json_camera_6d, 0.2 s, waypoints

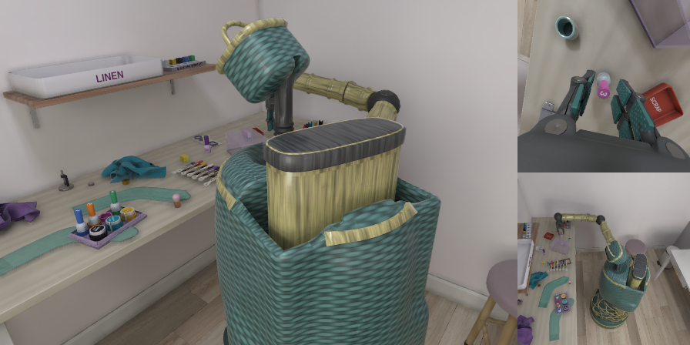R 80 -208 1702, 4 91 42, -86 -18 47, 40. Base. Camera 597, -4 -91 -42
{"arm": {"position": [0.080, -0.208, 1.702], "rotation": [-0.505, 0.378, -0.776, -0.862, -0.180, 0.473], "gripper": 0.040}, "base": [0.000, 0.000, 0.000]}

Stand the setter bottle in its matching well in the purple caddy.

{"arm": {"position": [0.081, -0.198, 1.706], "rotation": [-0.505, 0.378, -0.777, -0.863, -0.180, 0.473], "gripper": 0.010}, "base": [0.000, 0.000, 0.000]}
